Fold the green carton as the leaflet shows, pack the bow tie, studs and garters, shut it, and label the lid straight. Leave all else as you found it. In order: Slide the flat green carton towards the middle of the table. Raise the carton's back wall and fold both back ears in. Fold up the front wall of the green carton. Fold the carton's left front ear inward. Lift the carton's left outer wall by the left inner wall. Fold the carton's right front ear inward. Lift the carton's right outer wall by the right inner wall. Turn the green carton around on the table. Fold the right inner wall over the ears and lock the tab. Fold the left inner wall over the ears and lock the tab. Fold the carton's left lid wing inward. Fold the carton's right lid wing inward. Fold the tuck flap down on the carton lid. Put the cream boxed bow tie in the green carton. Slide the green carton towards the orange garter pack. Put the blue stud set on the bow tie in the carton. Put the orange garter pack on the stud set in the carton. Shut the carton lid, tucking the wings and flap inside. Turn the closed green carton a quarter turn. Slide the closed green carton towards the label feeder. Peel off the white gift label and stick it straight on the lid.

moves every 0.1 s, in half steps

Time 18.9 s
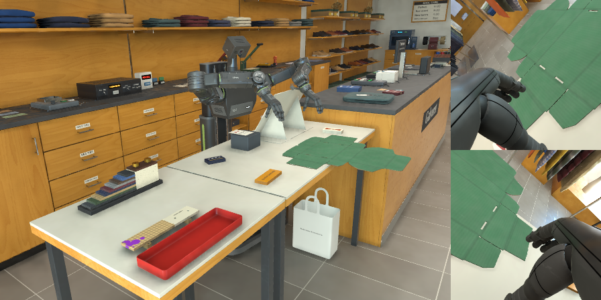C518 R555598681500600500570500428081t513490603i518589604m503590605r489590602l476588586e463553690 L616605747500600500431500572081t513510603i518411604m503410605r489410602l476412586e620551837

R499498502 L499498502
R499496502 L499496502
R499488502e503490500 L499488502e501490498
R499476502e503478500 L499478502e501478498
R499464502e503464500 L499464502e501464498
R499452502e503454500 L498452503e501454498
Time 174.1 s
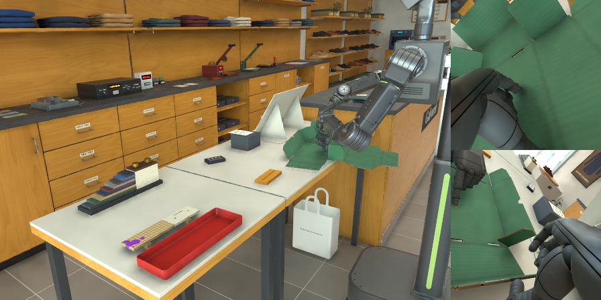C518 R630617730481598492411479459027t515513590i513567592m505537562r492534556l482533550e726554742 L617640674499600498483498401059t514508603i513410603m505463562r492466556l482467550e618596579

R461448419t502500500e471480509 Li501494497
R458456417t501499500e463484508 Li501494497
R457468411t500499500 Li501494497
R456480410t499499500 Li501494497
R456492410t499499500 Li501494497
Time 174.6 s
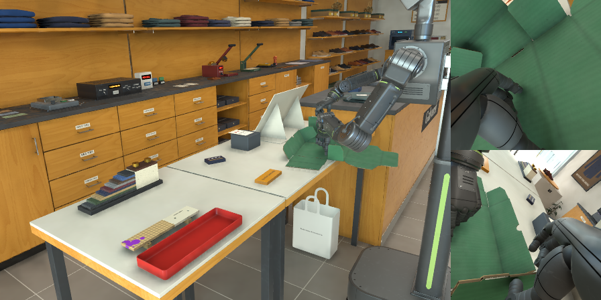C518 R622609714481598492411479459027t515512590i513567592m505537562r492534556l482533550e720551743 L617640674499600498483498401059t514508603i513410603m505463562r492466556l482467550e618596579

R456504410t499499500 Li501494497
R454514412t499499500 Li501494497
R456522413t499499500 Li501494497
R466520434t499499500 Li501494497
R479512461t499499500
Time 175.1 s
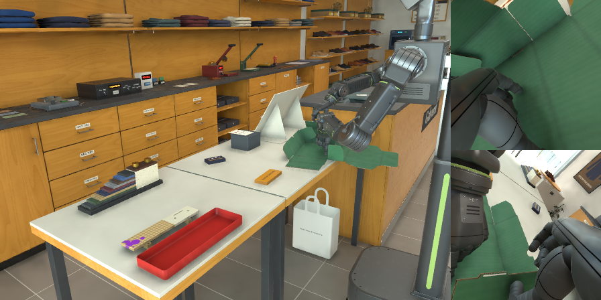C518 R614611697481598492411479459028t514511590i513567592m505537562r492534556l482533550e708558740 L617640674499600498483498401059t514508603i513409603m505463562r492466556l482467550e618596579

R492484487
R500454503 Li500494497
R504426508t499500500
R505416511
R503432510
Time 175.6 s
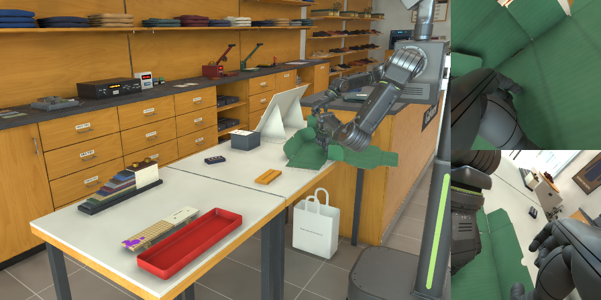C518 R613604696480598492411479460029t512510591i513567592m505537562r492534556l482533550e708555741 L617640674499600498483498401059t514508603i513409603m505463562r492466556l482467550e618596579

R503460507t501500500
hold
hold
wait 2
Rt500501500
hold
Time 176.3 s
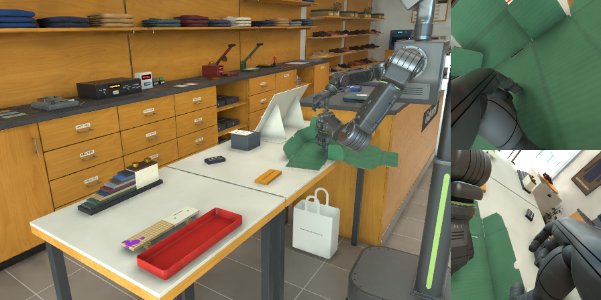C518 R614597697481598492411479460028t513511591i513567592m505537562r492534556l482533550e709553742 L617640674499600498483498401059t514508603i513409603m505463562r492466556l482467550e618596579

hold
hold
hold
hold
hold
Li500495497
Li500495497
Li500495497
Li500495497
Li500495497
Li500495497
Li500495497
Li500495497
Li500495497
Li500495497
Li500495497
Li500495497
Li500495497
Li500495497
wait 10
Li501495497
hold
hold
hold
hold
Li500495497
Li500495497
Li500495497
hold
hold
Rt500499502i500502503m500500502
Rt501494508i500508509m499502514r500499508l500500501
Rt503487512i502516512m498518534r499503526l501498516
Rt499481510i504517509m498537538r497527544l499514537
Rt501484506i505513504m499546529r498551538l495544537
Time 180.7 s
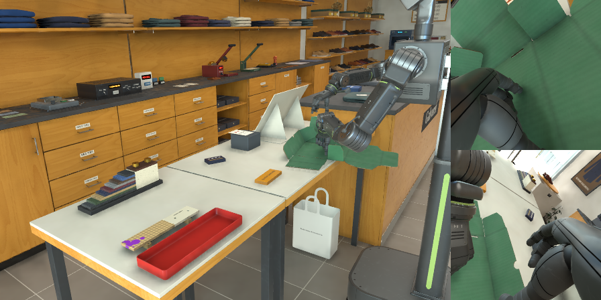C518 R614597697481598492411479460064t514496603i515586604m503559600r491544592l482535577e709553742 L617640674499600498483498401059t514508603i513409603m505463562r492466556l482467550e618596579

Rt499490501m500538511r499549521l492554521
Rt499496500m500521502r499533504l495539503
Rm500510499r500515499l499517495
Rr500507499l501507496
hold
hold
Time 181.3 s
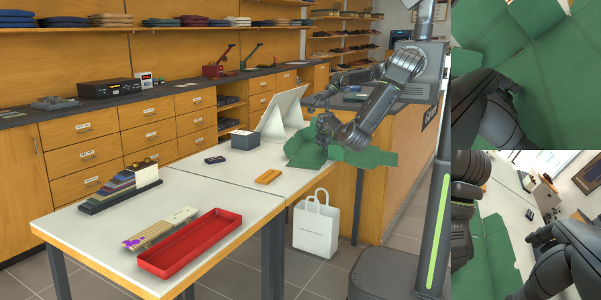C518 R614597697481598492411479460081t513489603i518587605m503590605r489590602l477584588e709553742 L617640674499600498483498401059t514508603i513409603m505463562r492466556l482467550e618596579

Rl499504498
R501510498500502497500 L501520496t501496502i500503501
R506536495503508492500 L501506496t500490498i500510500
R514562490505514486500 L495488494500498500500t500484490i500513497
R519580487507518480500e489532488 L482464487506498499500t500483488
R522584486507520480500e486534485 L464440477513496499500t499489489i500516492
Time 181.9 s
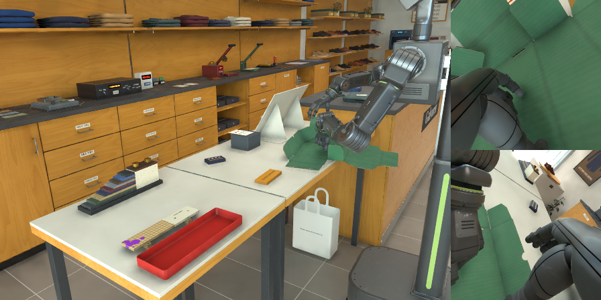C518 R615605696486599494408485465081t513489603i518587605m503590605r489590602l476588586e708556741 L617639674500600499484499401039t513493596i513421601m505463562r492466556l482467550e617596578

R521586483508520481500 L449418469521494498500i501512490
R520590485507516483500 L438408464524492497500t500493499i501511500m500500499r500500499l500500499
R515594489505512489500 L430406461527492497500t500502501i500498501m501500500r500499500l501500500
R510600492503508492500 L422412462529490496500t501501499i500501497r500499500
R505604496 L410430468529486496500t501494500i501509494m500500499r500500499l500500499
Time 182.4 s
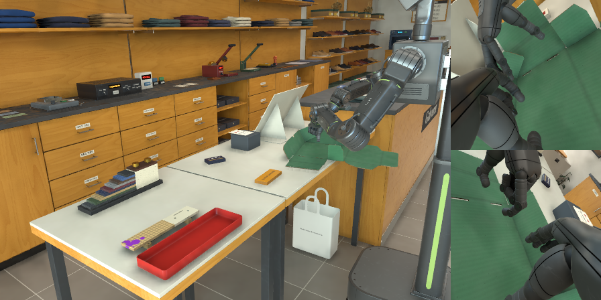C518 R619623694496600499404496474081t513489603i518587605m503590605r489590602l476588586e706565737 L604622668501599514489514402030t513489592i513430596m506463562r492466555l482467550e612590566

R504600498 L397452476530482499500t502481497i503522490m500500497r500500497l500500498
R503590500 L382476483529476501500t500501500i500498499m500500501r500501500l500501500
R503576500 L372494488530472502500i499492500r500500501l500500501
R501560498 L366504492530468502500
R501544498 L365510493530466502500
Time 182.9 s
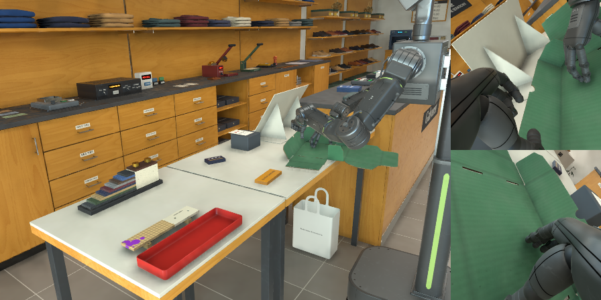C518 R619640694497600499403497475081t513489603i518587605m503590605r489590602l476588586e705572733 L582616665498594534504534406026t513487591i513434591m506463563r492466555l482467550e610586560

R503528500 L367514494529466503500e505510521
R504528501t500502501 L381526495525470503500e506516529
Rt501503501 L415550499518480503500
L450574502510488502500
Rt501505502m501502502 L478590504
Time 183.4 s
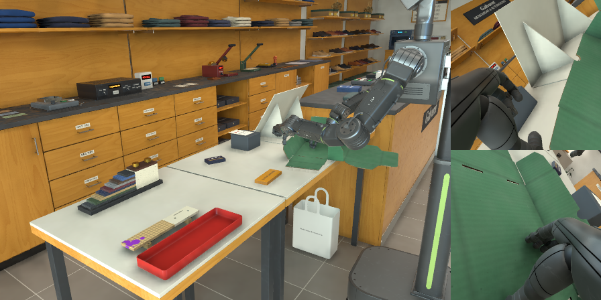C518 R618640693496600500403496475081t512487602i518587605m503588604r489590602l476588586e705573732 L561622665490588547519548415029t513489591i513433591m506463563r492466555l482467550e611589565

Ri500502499m501503502 L500582500
Rt502506502i500503499 L529548491499500502500t499500500
Ri500502499 L559520485498504499500t504504500
Rt502507503m501504502 L581496486498508499500t509508501
Rt503509503 L591486493500512497500
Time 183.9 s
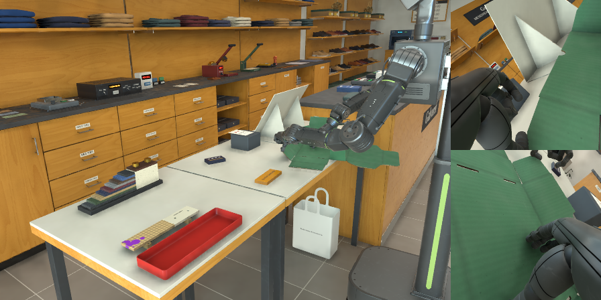C518 R619640694495600500403495475081t511485601i518589604m505587605r489590602l476588586e706573732 L563630663488587547518549415022t501482589i513433591m506463563r492466555l482467550e615591563

Rt504511504m499507502 L594486505500516497500t515510502
Rt505511504 L595492521501516496500t518511502
Rt506512504m500508501 L589496543502516494500t520510502
Rt507512504m500507500 L582500565502516494500t523508501
Rt509513504 L567510586505518493500t526504500
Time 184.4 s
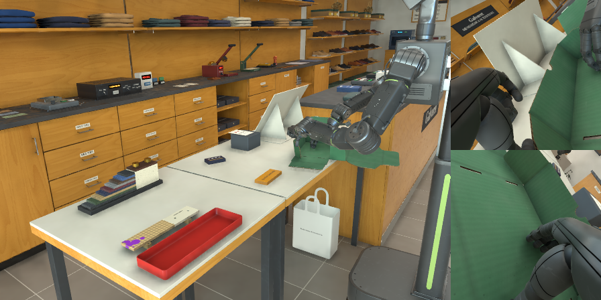C518 R619640693494600500403495475081t508485601i518589604m502591605r489590602l476588586e706573732 L581624664493588546509547412033t512493591i513432591m506463563r492466555l482467550e617591559

Rt510514505m501504501 L543502589505514496500t516501497
Rt508515505m500502501 L524502580504512498500t507499497
Rt507516504m499500501 L505510579t502498498
Rt507516504m499498501 L485518580t497499498
Rm499497501 L475520570500502500500t496499499
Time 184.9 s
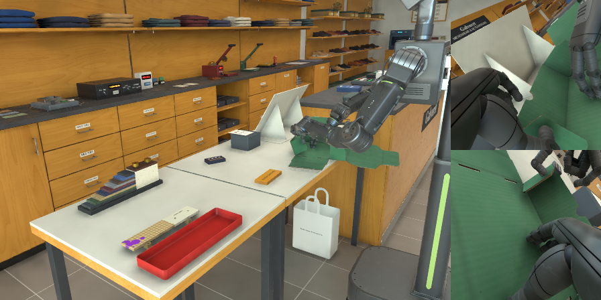C518 R619640694496600500403496475081t512486602i518589604m504595605r489590602l476588586e705573733 L586625681498587549503549413031t526491590i513432591m506463563r492466555l482467550e616594573

Rt508517505m499496502 L477516547t495500499
Rt508518505m499495502 L487500522t495500499
Rt507519505m498494502 L496476502t494500499
Rt507520505m498493502 L504452491t495500499
Rm498492502 L506438487t495500499
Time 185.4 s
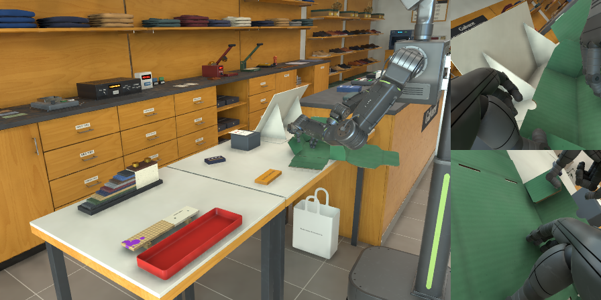C518 R619640694496600500403496474081t512486602i518589604m504595604r489590602l476588586e705573733 L583625686498587549502549413029t519490590i513432591m506463563r492466555l482467550e614593578

Rt508521505m499491502 L508440489
Rt508522505m499490502 L506460492t496500499
Rt508523505m499489502
Rt508524505m499488503 Lt498500500
Rt508525505
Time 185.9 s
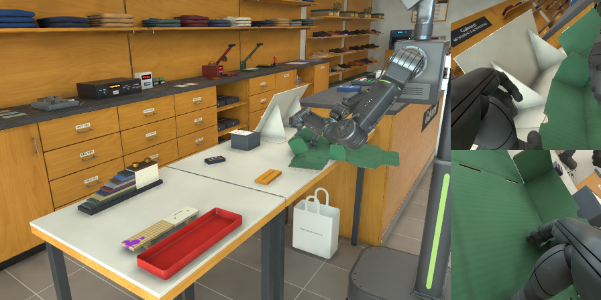C518 R619640694496600500404497474081t512486602i518589604m503594604r489590602l476588586e705572733 L585616684498587549502549413028t513488590i513432591m506463563r492466555l482467550e612592575

Rm499487503
Rt509526505m499486503
Rt509527505m499485503
Rm499484503 L497502500
Rt509528506m499483504 L494504501
